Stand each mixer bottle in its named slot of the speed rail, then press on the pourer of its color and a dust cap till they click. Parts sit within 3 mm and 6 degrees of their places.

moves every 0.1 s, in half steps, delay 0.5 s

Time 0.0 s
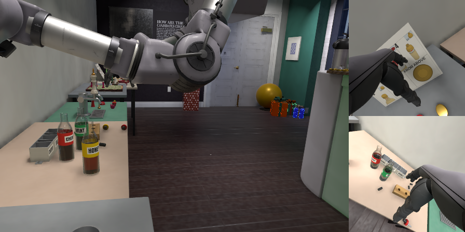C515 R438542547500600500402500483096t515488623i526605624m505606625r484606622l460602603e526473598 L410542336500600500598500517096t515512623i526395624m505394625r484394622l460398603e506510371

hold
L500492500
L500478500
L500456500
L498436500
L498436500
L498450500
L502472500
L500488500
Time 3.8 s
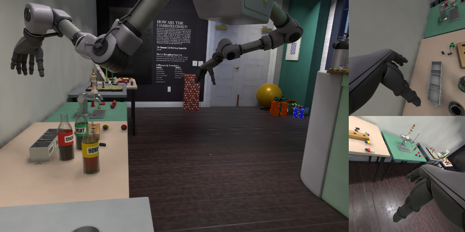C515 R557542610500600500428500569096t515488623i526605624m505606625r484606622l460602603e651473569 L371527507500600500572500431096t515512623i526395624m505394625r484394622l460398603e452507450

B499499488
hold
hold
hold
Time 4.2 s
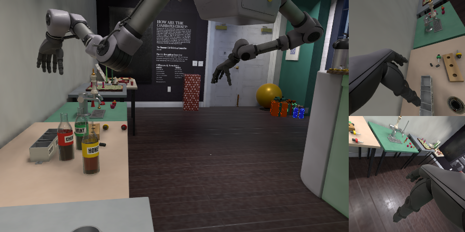C515 R575542609500600500436500577096t515488623i526605624m505606625r484606622l460602603e663473557 L378527530500600500564500423096t515512623i526395624m505394625r484394622l460398603e451507463

hold
hold
hold
Lr500502500
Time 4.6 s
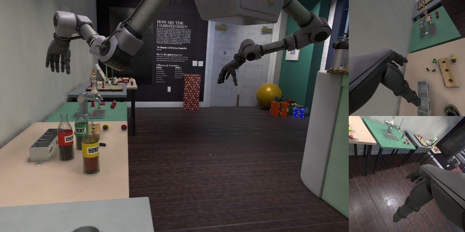C515 R578542609500600500438500578096t515488623i526605624m505606625r484606622l460602603e665473555 L379527533500600500562500422096t515512623i526395624m505394625r484394622l460398603e451507465

Lr502520501l502508504
Lr504552487l508536505
Lr505561457l512560485
Lr503540447l510552457
Lr500513461l505526455
hold
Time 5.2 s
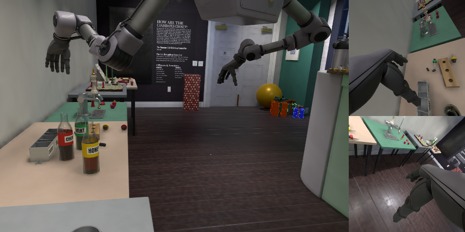C515 R578542609500600500438500578096t515488623i526605624m505606625r484606622l460602603e665473555 L379527533500600500562500422096t515512623i526395624m505394625r484396622l460398603e451507465

Lr500500495l500499491
L502502498t500499501i500501501m500502500l500499496
L512512491t500495501i500505501m500505500
L525526481t500492501i499508501m500508500
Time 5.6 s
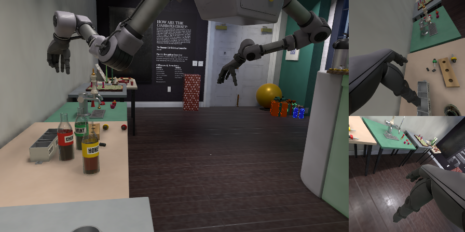C515 R578542609500600500438500578096t515488623i526605624m505606625r484606622l460602603e665473555 L379527533500600500562500422096t515512623i526395624m505394625r489460571l473464570e451507465

L544548466500498500500t500490501i499509500m500510500
L558566455t500490500i500505498m500511500
L565578450500498500500t500490500i500503498m500511500
L565580450t500490500i500504499m500511500
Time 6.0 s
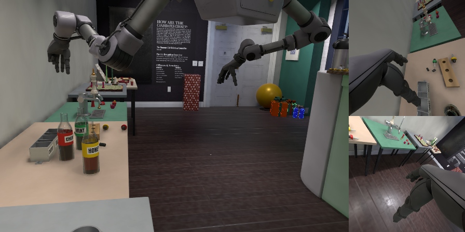C515 R578542609500600500438500578096t515488623i526605624m505606625r484606622l460602603e665473555 L379528533500600500562500422096t515510623i526398625m505396625r489460566l473463560e452507464

L562584453500498498500i499507500m500511500
L552584459t500495500i499510500m500505500
L535572474t500496500i500505500m500504500
L517550487t500496500i500505500
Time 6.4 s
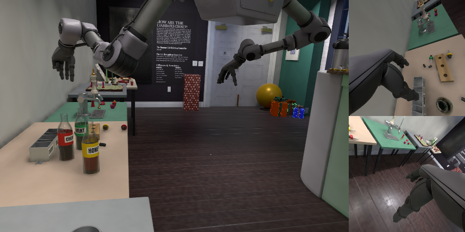C515 R578542609500600500438500578096t515488623i526605624m505606625r484606622l460602603e665473555 L389538526500600500563500422076t515499624i525408626m505408625r489460566l473463560e461514450

L506526496t500499500i500501500m500501500
Lt500490499i500506500m500505499r500500499l500500499
Lt500499500i500501500m500501500r500500501l500499500
Lt500495500i500503500m500502500r500499500
